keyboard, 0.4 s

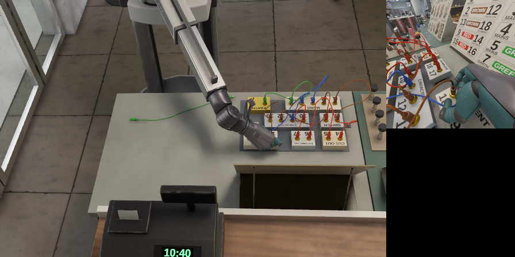R 171 1454 1167, 43 75 51, 64 14 -75, 14, tips 17 23 104, 18 67 105, 6 36 86, -9 32 80, -18 32 70. Base. Camera 1484, -7 76 64, 100 9 0

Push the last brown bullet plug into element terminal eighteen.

> a13 r25 s12 k2 e1 index 0 3 0 ring 0 -1 -2
